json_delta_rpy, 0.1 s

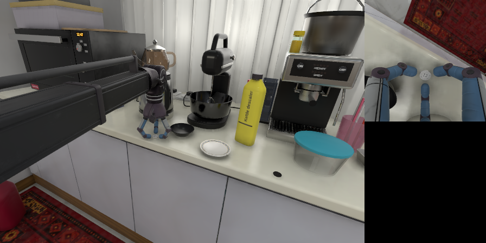R 853 142 783, 0 0 -100, 0 100 0, 37, tips 0 -26 133, 23 13 133, -23 13 133. Camera 303 -246 1154, 82 40 -41, 45 -89 4

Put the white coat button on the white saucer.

{"arm": {"position": {"x": 0.7, "y": -1.0, "z": -1.7}}}
